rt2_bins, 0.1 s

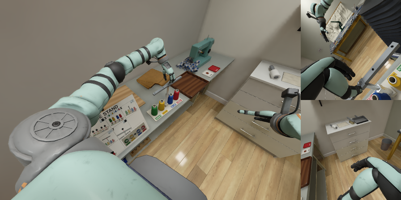R 470 -169 340, 45 59 -67, 49 -79 -36, 81, tips 13 -10 103, 18 89 104, 3 90 105. L 575 226 280, 11 -5 -99, 29 96 -1, 25, tips 14 -20 105, 17 -57 105, 4 -57 105. Base. Head 32 47. Camera 84 42 684, 55 36 -76, 53 -85 -2

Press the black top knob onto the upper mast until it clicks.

0 128 128 128 128 128 128 0 128 128 128 128 128 128 128 128 128 123 143 136 132 125 148 96 128 130 128 128 126 128 128 126 128 128 128 128 128 128
